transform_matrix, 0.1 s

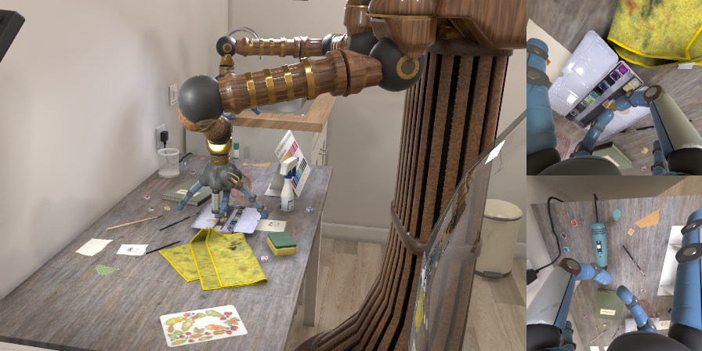R 561 -661 214, 0 0 -100, -55 84 0, 21, tips 0 -20 163, 144 0 160, 0 20 163, -146 0 157. L 517 -96 43, -3 -11 -99, 15 98 -11, 9, tips 0 14 163, 137 0 165, 0 -15 163, -137 0 164. Base. Camera 342 1566 749, 3 -95 -33, -100 -4 3
right matrix: -0.837 -0.547 -0.004 0.561 -0.547 0.837 0.001 -0.661 0.003 0.003 -1.000 0.214; gripper: 0.021; thumb: 0.000 -0.020 0.163; index: 0.144 0.000 0.160; middle: 0.000 0.020 0.163; ring: -0.146 0.000 0.157
left matrix: -0.988 0.153 -0.027 0.517 0.155 0.982 -0.110 -0.096 0.010 -0.113 -0.994 0.043; gripper: 0.009; thumb: 0.000 0.014 0.163; index: 0.137 0.000 0.165; middle: 0.000 -0.015 0.163; ring: -0.137 0.000 0.164
base: 0.000 0.000 0.000

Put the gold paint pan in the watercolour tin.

right matrix: -0.837 -0.547 -0.004 0.561 -0.547 0.837 0.002 -0.661 0.002 0.003 -1.000 0.214; thumb: 0.000 -0.020 0.162; index: 0.147 0.000 0.156; middle: 0.000 0.020 0.162
left matrix: -0.988 0.150 -0.018 0.518 0.152 0.982 -0.115 -0.096 0.001 -0.117 -0.993 0.041; gripper: 0.006; thumb: 0.000 0.013 0.163; middle: 0.000 -0.012 0.161; ring: -0.137 0.000 0.165
